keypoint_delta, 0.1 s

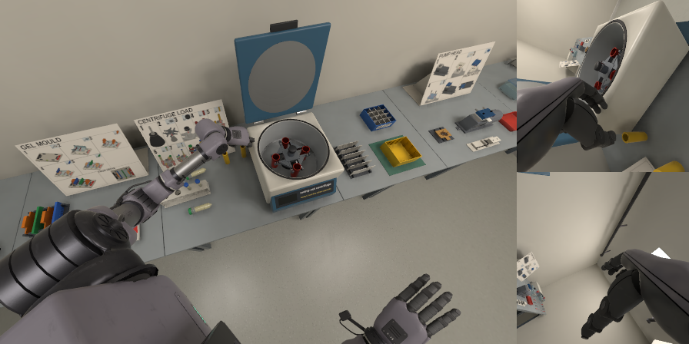R 394 537 -80, 90 24 35, 0 -83 56, 96, tips 15 -12 123, 26 105 124, 5 106 125, -16 106 122, -40 102 103. L -77 700 474, -4 92 39, -100 0 -10, 43, tips 15 -18 124, 23 -76 125, 5 -76 125, -11 -40 66, -27 -38 59. Base. Camera 930, 0 90 43, 100 0 0

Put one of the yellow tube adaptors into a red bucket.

R500500500500500500500500500i500500500r500500500 L474522512486500485482500506t500499500i500501500m500501500r500500500l500500499 B500500500
